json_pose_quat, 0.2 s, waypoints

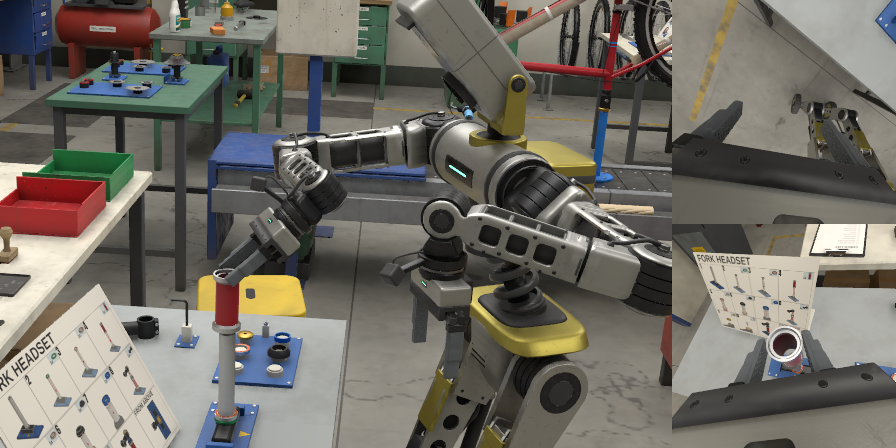R 528 28 1036, 76 -1 -64, -1 -100 0, 48. L 300 380 1032, 0 0 -100, 0 -100 0, 110. Base. Camera 856 1611 1662, -29 -90 -31, -96 29 5
{"right": {"position": [0.528, 0.028, 1.036], "rotation": [0.003, 0.907, -0.002, 0.421], "gripper": 0.048}, "left": {"position": [0.300, 0.380, 1.032], "rotation": [0.000, -1.000, 0.000, 0.000], "gripper": 0.110}, "base": [0.000, 0.000, 0.000]}

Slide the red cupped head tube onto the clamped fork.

{"right": {"position": [0.527, 0.028, 1.028], "rotation": [0.003, 0.906, -0.003, 0.422], "gripper": 0.038}}
